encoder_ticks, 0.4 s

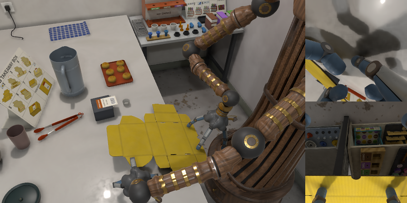R joints 32 50 -120 122 23 -95 57, 417 24 724, 31 -1 -95, 70 68 22, 195, tips 0 -110 179, 109 0 179, 0 110 179, -110 0 179. L joints 24 62 -70 27 101 -77 -100, 852 202 771, -3 -64 -77, 3 77 -64, 15, tips 0 1 179, 34 0 132, 0 -34 132, -34 0 132. Torso joints 346. Base. Camera 919 797 1836, -18 -70 -69, -97 25 0
2415,2613,678,3437,2312,970,2700,195,0,-110,179,109,0,179,0,110,179,-110,0,179,2317,2756,1246,2358,3199,1169,911,15,0,1,179,34,0,132,0,-34,132,-34,0,132,346,0,0,2048

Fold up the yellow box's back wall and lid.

2415,2613,679,3435,2315,971,2698,195,0,-110,179,109,0,179,0,109,179,-110,0,178,2302,2744,1270,2360,3209,1170,910,15,0,0,179,35,0,133,0,-34,133,-34,0,132,346,0,0,2048
